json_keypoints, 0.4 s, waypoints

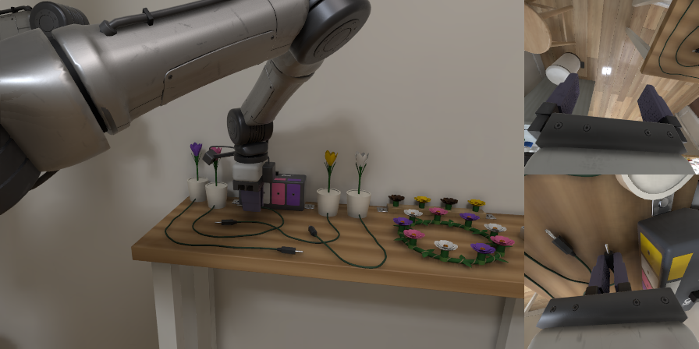R 547 -363 31, 10 -1 -99, 99 -7 10, 11. L 447 -38 210, 0 0 -100, 0 -100 0, 94. Base. Camera -182 -515 310, 95 17 -28, 18 -98 0
{"right": {"points": [534.8, -362.0, 150.0, 531.9, -361.9, 29.1, 562.5, -364.2, 32.3]}, "left": {"points": [447.0, -38.4, 330.4, 447.0, -95.5, 210.4, 447.0, 18.5, 210.3]}, "base": [0.0, 0.0, 0.000]}

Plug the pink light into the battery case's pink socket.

{"right": {"points": [538.3, -372.9, 166.9, 535.8, -371.5, 46.5, 552.2, -383.6, 47.8]}, "left": {"points": [447.1, -38.3, 330.4, 447.1, -95.3, 210.4, 447.1, 18.7, 210.4]}}
